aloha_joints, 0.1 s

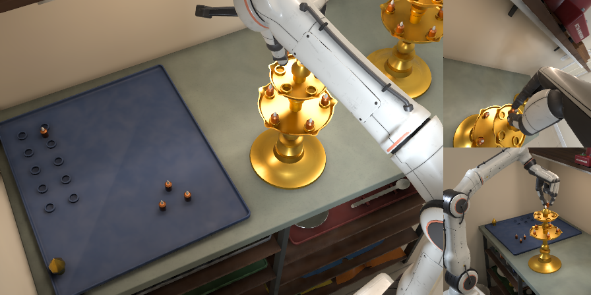R joints -7 -4 78 -72 107 18, 538 -73 343, -7 -13 -99, 62 -78 6, 3, tips 21 46 176, 23 78 179, 9 64 89, -14 60 80, -31 59 73. Torso joints 283. Base. Camera -40 506 1182, 46 -34 -82, -60 -80 -1
[-0.128, -0.066, 1.363, -1.251, 1.872, 0.307, 0.02, 0.021, 0.046, 0.176, 0.023, 0.078, 0.179, 0.009, 0.064, 0.089, -0.014, 0.060, 0.080, -0.031, 0.059, 0.073, 0.283, 0.000, 0.000, 0.000]

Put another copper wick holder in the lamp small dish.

[-0.129, -0.073, 1.391, -1.246, 1.853, 0.328, 0.00, 0.022, 0.059, 0.173, 0.025, 0.066, 0.174, 0.009, 0.063, 0.089, -0.015, 0.060, 0.079, -0.030, 0.059, 0.073, 0.283, 0.000, 0.000, 0.000]
